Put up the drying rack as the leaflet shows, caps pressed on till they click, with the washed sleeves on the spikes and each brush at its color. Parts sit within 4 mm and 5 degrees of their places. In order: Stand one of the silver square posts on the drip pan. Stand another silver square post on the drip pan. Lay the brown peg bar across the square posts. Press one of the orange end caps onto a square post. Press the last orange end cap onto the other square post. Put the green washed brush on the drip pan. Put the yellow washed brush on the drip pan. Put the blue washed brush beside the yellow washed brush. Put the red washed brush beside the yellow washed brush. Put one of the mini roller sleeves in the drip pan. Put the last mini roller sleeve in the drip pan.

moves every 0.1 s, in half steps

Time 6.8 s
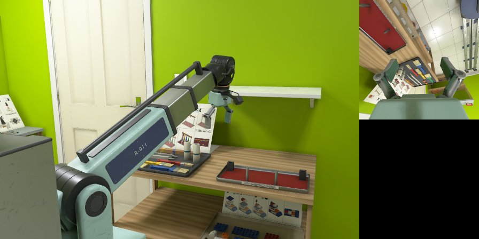C511 R537562540495599513423504437096e524516516

R500500500500500500460
R497502508500494500460
R491506521502484500460
R479512543502468498460
R467516566504450499472
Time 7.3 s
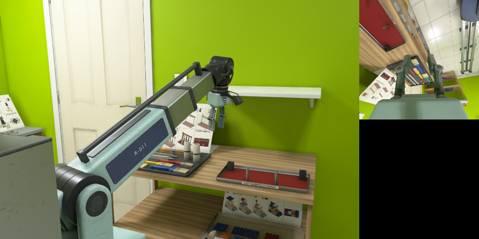C511 R535563544494599513429505430035e524517518

R457522586507436497500
R452524597507428497500
R449526603509422497500
R448526605511420498500
R448528607511420498500
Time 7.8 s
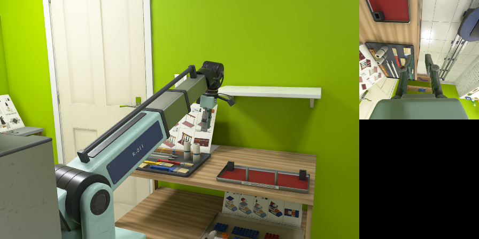C511 R526568563489598514471510405029e519520534

R448528607512420498500
R446528607512420498500
R446528607514420498500
R448528607515420496500
R448528607517420497500
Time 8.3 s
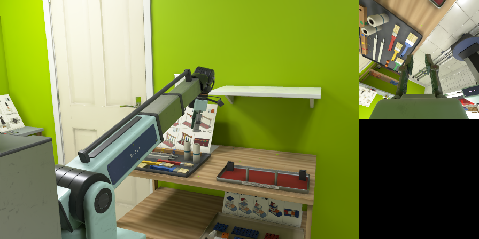C511 R516573584483598515524518405029e514525553

R448528607517420497500
R448528607519420497500
R446526607519422497500
R446528607519422497500
R446526607521422495500
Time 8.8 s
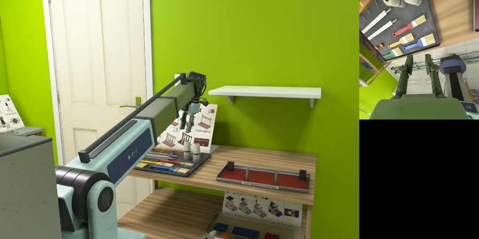C511 R506579605477596515569527433029e509530572

R448528607521422495500
R448528607523422496500
R448528607523422496500
R448526607525422496500
R448528607525422496500
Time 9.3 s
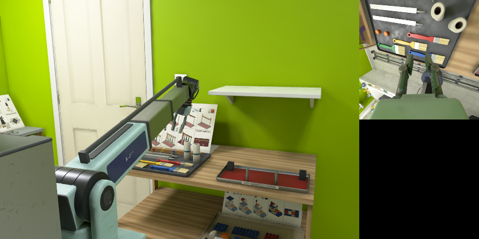C511 R496584625472595516593531482029e504535591

R446528607525422496500
R446528607527424494500
R446530605527424494500
R447534603529424495500
R445540598529424495500
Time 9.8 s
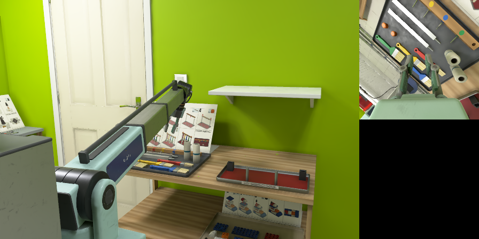C511 R486590646467593517590526536029e498541611

R444550594531424495500
R441564586531426495500
R441578577533426495500
R439588565531428495500
R441596553531434495500
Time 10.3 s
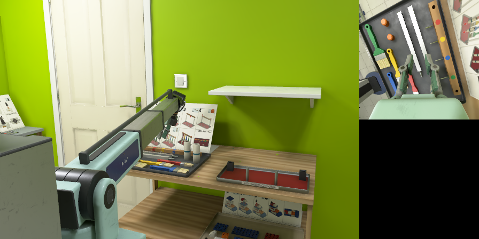C511 R474603662461590518561511578029e491553626

R449588540527444494500
R459574526521458497500
R473550516512472498500
R487528506506486499500
R495512503
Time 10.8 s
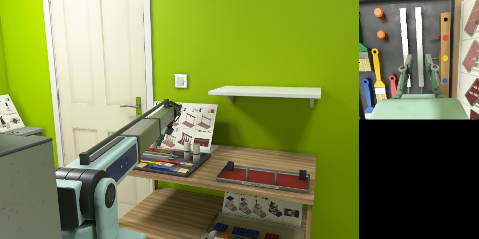C511 R468615666458589518541501591029e486565631

hold
hold
hold
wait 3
R498514502
R495528505
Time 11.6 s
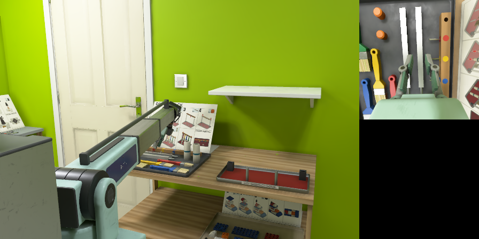C511 R467616666458589518541500591029e486566631

R489544508
R484552512502498500500
R482548509
R482540509
R487526506
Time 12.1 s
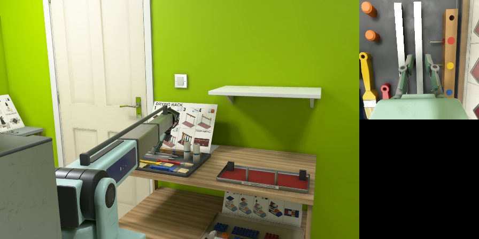C511 R465625668458589519540500592029e484574633

hold
hold
R500502500500500500471
hold
hold
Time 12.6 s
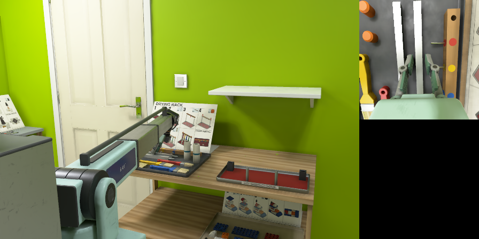C511 R464626669458589519540500592024e483576633

hold
hold
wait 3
R500480500498500498500
R500458498497500493500
R505422495496500489500
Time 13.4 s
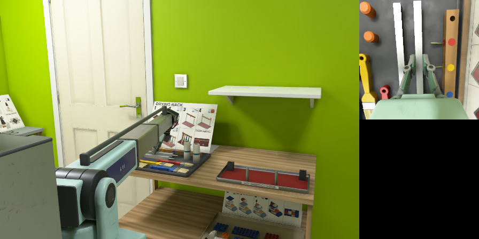C511 R464624669459589518540500592015e483573634

R514396488494500485500
R530380477491500480500
R551378462490500474500
R572390443488500472500
R591408428487500469500
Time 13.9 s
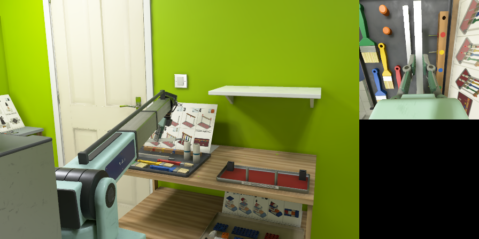C511 R471603663472595513540499592015e482552631

R605432418487500469500
R612450411485500467500
R618464408485500467500
R621468406487500467500
R621470404487500469500
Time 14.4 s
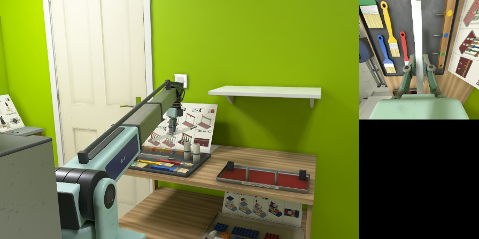C511 R492593647492600505540499592015e490540620

R621472404487500469500
R621472404487500469500
R621472406487500467500
R621472406487500467500
R621472406485500467500
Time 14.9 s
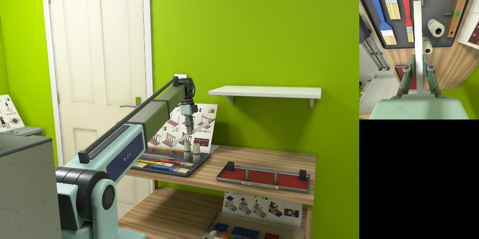C511 R515587628513599496540499592015e500536607

R622472409485500469500
R624474411487500469500
R629478416487500469500
R633482418487500467500
R636486425487500467500
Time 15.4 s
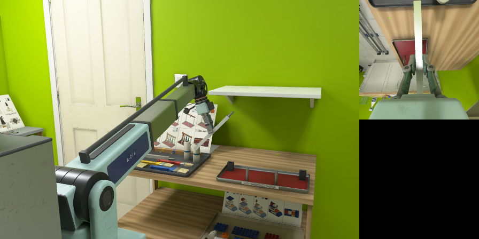C511 R540583611532594487539499592015e512534595

R637490431487500467500
R640494436485500467500
R644498440485500467500
R645500443485500469500
R645500447487500469500
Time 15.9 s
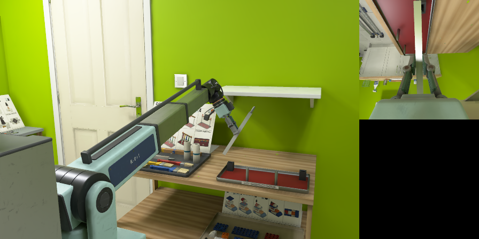C511 R567581598551583479539499592015e526539588

R646500447487500469500
R645500447487500467500
R646500447487498467500
R645502447487498467500
R645502447487498469500
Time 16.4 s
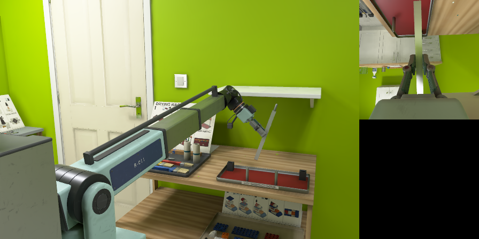C511 R592581588565570473539499592015e544546582

R645502447487500469500
R642500448487500469500
R638500450489500470500
R619502457490500474500
R595504465491500478500
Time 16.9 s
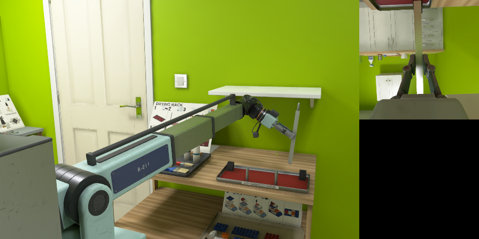C511 R622582577579552467539500592015e562555576

R562516478
R534526487
R515524494499500496500
hold
hold
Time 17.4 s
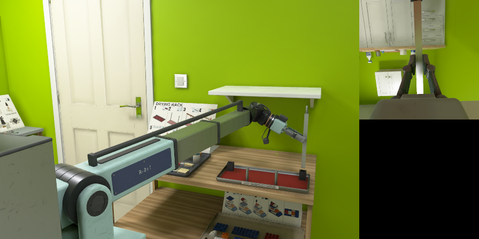C511 R630585574582546466539500592015e568561574

hold
hold
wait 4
R498504500
R498508498500500502500
R498514498
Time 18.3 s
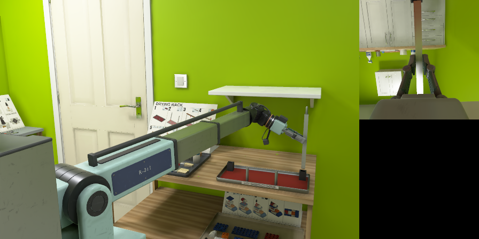C511 R630586574582546466539500592015e568561574

R500518498
R500522500
R500524500
R500528500
R500534500
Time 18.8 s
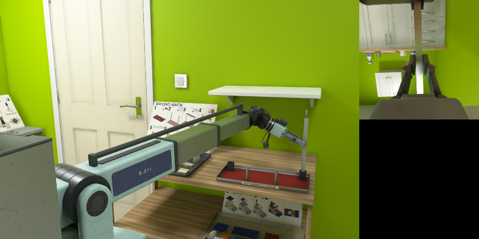C511 R630590574582546466539500592015e568565574

R500538500
R498540500
R498534500
R500526500
R500516500
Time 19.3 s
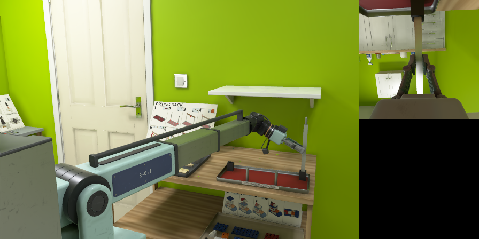C511 R630597574582546466539500592015e568571574

R500512500
hold
hold
hold
R500502500500500500514
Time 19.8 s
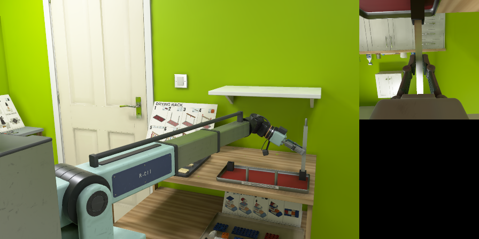C511 R630598574582546466539500592015e568572574

R500500500
hold
hold
R500498500
hold
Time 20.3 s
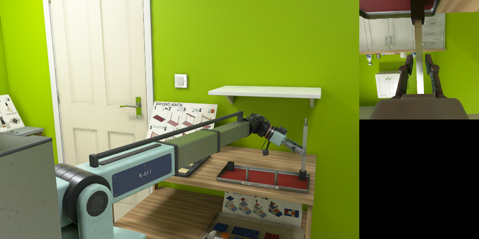C511 R630598574582546466539500592029e568572574

hold
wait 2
R485492506500500502500
R465482515501500504500
R437470528503500507500
R413462538504500511500
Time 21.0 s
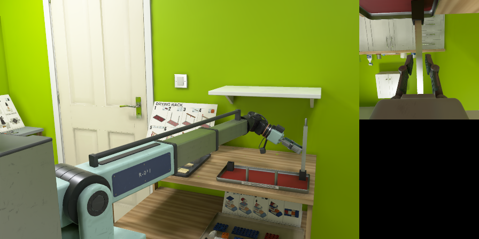C511 R626596576581548466539500592029e564570576

R391464549507500517500
R377470557510500524500
R370478562512500528500
R366486565513500533500
R366492565515500535500
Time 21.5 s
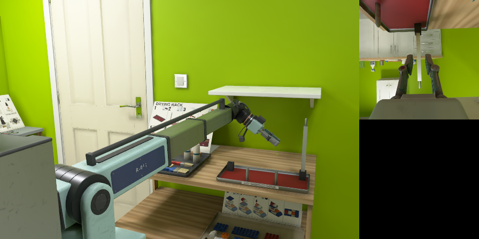C511 R603591586573561470539500592029e548558583

R366492565515500535500
R363492567515500535500
R363492567515500535500
R363490567514500537500
R363492567516500537500
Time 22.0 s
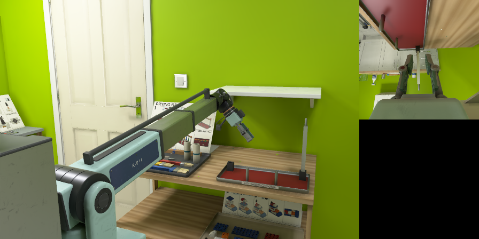C511 R577589599557579477539500592029e533548591

R365494567516500537500
R363494569516502537500
R363498567514502537500
R363502569514500537500
R363506567514500537500
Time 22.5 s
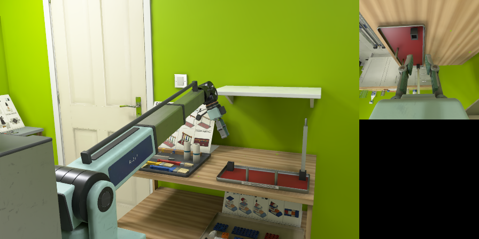C511 R551588613536592485539499592029e520540599

R365510567514500537500
R365514567514500537500
R365520567516502537500
R365522567516502537500
R365524567517502535500
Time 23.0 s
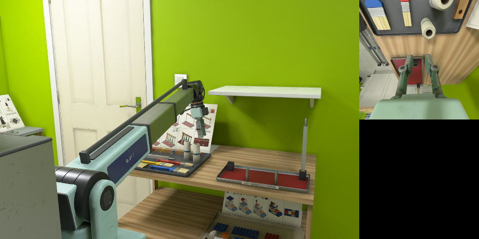C511 R524591626513599495540499592029e508539606

R365526567515500535500
R365526567514500537500
R365526567514500537500
R365526567516500537500
R366526565516500537500
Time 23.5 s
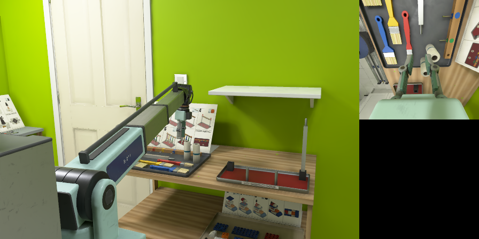C511 R498596639489599505540500592029e497543613

R366528565516500537500
R370536564515502535500
R374548562515502535500
R390566553513500531500
R410576544510500526500
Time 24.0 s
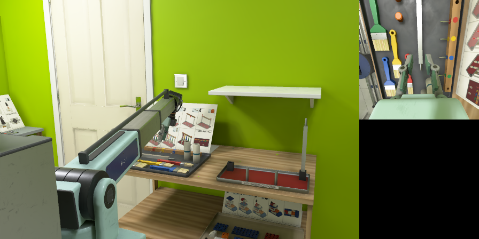C511 R473604651467593514540500592029e486553619

R434572530509500520500
R456560519
R478538511
R489520504
hold
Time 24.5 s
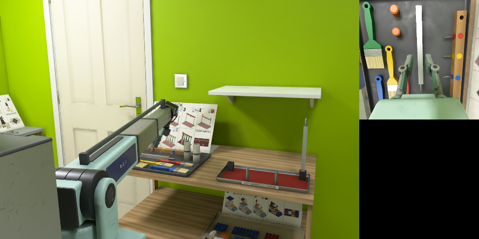C511 R464614656459590518540500592029e482565621

hold
hold
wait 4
R495514505
R490530509
R484548512500500502500
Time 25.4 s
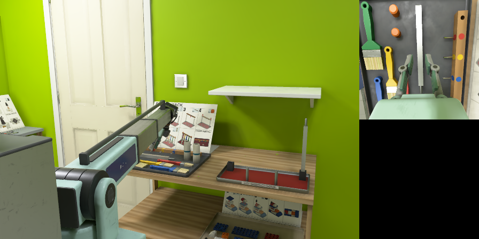C511 R464616656459590518540500592029e482566622

R480556513
R478554513
R480546511
R487528506
R493516503
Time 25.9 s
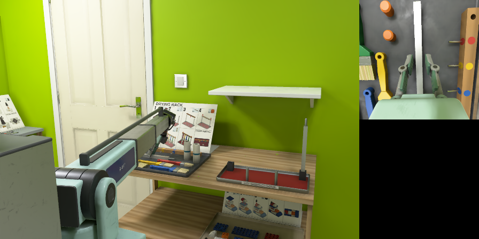C511 R460625658459589518540500592029e479575624

hold
R498502500500502500471
hold
hold
hold
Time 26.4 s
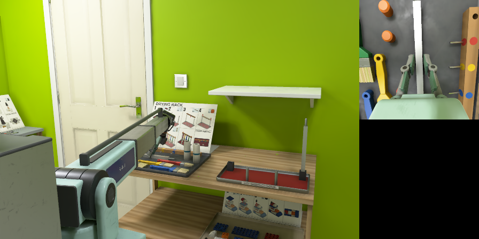C511 R459626658459589518541500591016e478575624

hold
hold
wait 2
R502482500498500498500
R502460498499500494500
R511426492496500487500
